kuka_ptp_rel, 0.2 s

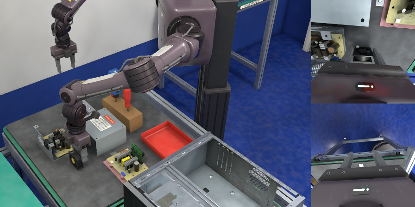R joints 105 30 -126 84 -63 15 23, 549 -204 102, 0 0 -100, -87 -50 0, 61. L joints 101 53 -128 91 -61 6 -23, 491 332 53, 0 -1 -100, -49 87 0, 59. Torso joints 749. Base. Camera 392 1515 1183, -12 -78 -61, -99 14 2

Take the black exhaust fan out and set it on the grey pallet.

R: PTP_REL {A1 -0.05, A2 -0.10, A3 -0.01, A4 -0.16, A5 0.00, A6 0.07, A7 -0.04}
L: PTP_REL {A1 -0.64, A2 -0.30, A3 -0.05, A4 -0.51, A5 0.53, A6 -0.08, A7 -0.10}
L: GRIP(49.4)
